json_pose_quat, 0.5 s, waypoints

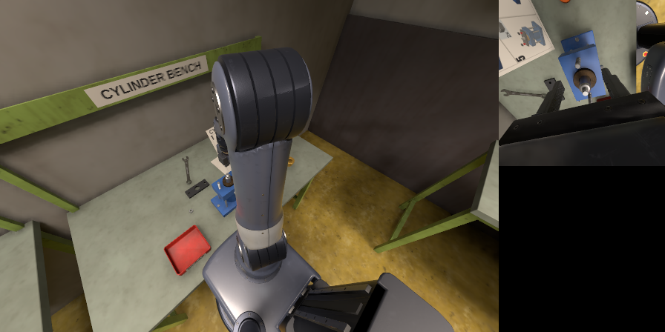R 350 -130 229, 0 -1 -100, -100 1 0, 69. Base. Camera -4 102 780, 46 -42 -78, -68 -73 0
{"arm": {"position": [0.350, -0.130, 0.229], "rotation": [0.003, 0.703, -0.711, 0.003], "gripper": 0.069}, "base": [0.000, 0.000, 0.000]}

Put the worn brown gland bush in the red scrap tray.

{"arm": {"position": [0.351, -0.102, 0.191], "rotation": [0.001, 0.703, -0.711, 0.001]}}
